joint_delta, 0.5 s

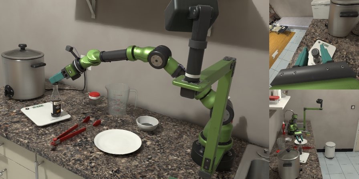R joints -16 52 -17 56 -115 -30 -46, 725 149 210, 77 33 -55, 39 -92 0, 42. Camera -173 999 625, 46 -82 -35, -86 -51 8

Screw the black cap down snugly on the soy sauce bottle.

R614576613344553275418493
